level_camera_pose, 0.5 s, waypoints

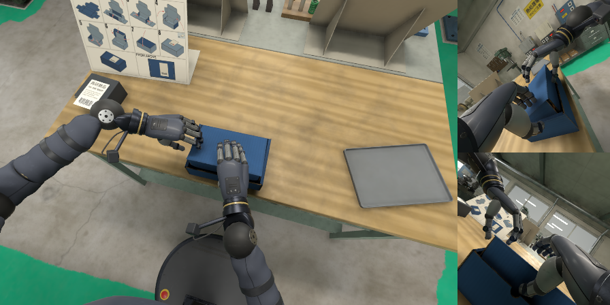R -17 556 211, -7 71 70, -8 -70 71, 77, tips 15 0 124, 21 92 125, 4 91 125, -12 92 122, -27 91 108. L -122 565 257, 38 92 -2, -92 38 3, 42, tips 15 -19 125, 20 -76 125, 4 -75 125, -12 -75 122, -27 -77 109. Base. Camera 1527, -1 92 39, 100 1 0
R496639303493571570492430571077t500500500i500500500m500500500r500500500l500500500 L470641314538592498408538503042t500500500i500500500m500500500r500500500l500500500 B500500500

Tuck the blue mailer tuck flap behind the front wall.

R496639301493571570492429570063t499506500i500501501 L469648312538592498408538503040t500499500i502503501m500499501
